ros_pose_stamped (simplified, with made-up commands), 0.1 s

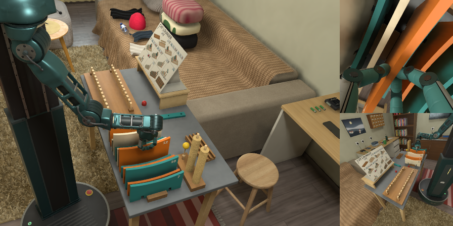R 252 371 923, 0 0 -100, 96 -26 0, 5, tips 0 -19 152, 5 3 151, -6 4 148. Base. Camera 1008 -231 2014, -54 52 -66, 61 78 11
pose: {position: {x: 0.2519, y: 0.3710, z: 0.9230}, orientation: {x: -0.795, y: -0.607, z: 0.002, w: 0.002}}
gripper: {position: 0.0053}
thumb: {thumb_x: 0.0000, thumb_y: -0.0193, thumb_z: 0.1524}
index: {index_x: 0.0055, index_y: 0.0032, index_z: 0.1513}
middle: {middle_x: -0.0062, middle_y: 0.0036, middle_z: 0.1480}
base: {forward: 0.0000, left: 0.0000, turn_left: 0.000}

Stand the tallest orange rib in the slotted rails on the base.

pose: {position: {x: 0.2519, y: 0.3704, z: 0.9286}, orientation: {x: -0.795, y: -0.607, z: 0.001, w: 0.002}}
gripper: {position: 0.0060}
thumb: {thumb_x: 0.0000, thumb_y: 0.0035, thumb_z: 0.1399}
index: {index_x: -0.0175, index_y: -0.0098, index_z: 0.1323}
middle: {middle_x: 0.0097, middle_y: -0.0054, middle_z: 0.1360}
